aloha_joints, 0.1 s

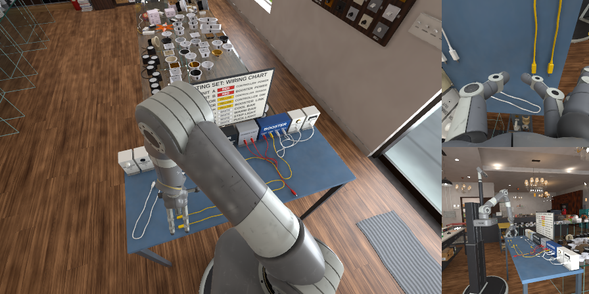R joints -56 47 1 121 -17 5 -125, 323 388 78, 9 10 -99, -96 -26 -11, 23, tips 0 -24 176, 30 125 157, 0 22 178, -30 124 158. Torso joints 929. Base. Head 5 54. Camera 13 163 969, 58 5 -81, 9 -100 0
[-0.974, 0.825, 0.011, 2.105, -0.299, 0.094, -2.175, 0.15, 0.000, -0.024, 0.176, 0.030, 0.125, 0.157, 0.000, 0.022, 0.178, -0.030, 0.124, 0.158, 0.929, 0.000, 0.000, 0.000, 0.089, 0.943]

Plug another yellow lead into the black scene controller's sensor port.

[-0.978, 0.824, 0.022, 2.113, -0.194, 0.118, -2.323, 0.15, 0.000, -0.024, 0.176, 0.030, 0.125, 0.157, 0.000, 0.022, 0.178, -0.030, 0.125, 0.157, 0.929, 0.000, 0.000, 0.000, 0.089, 0.943]
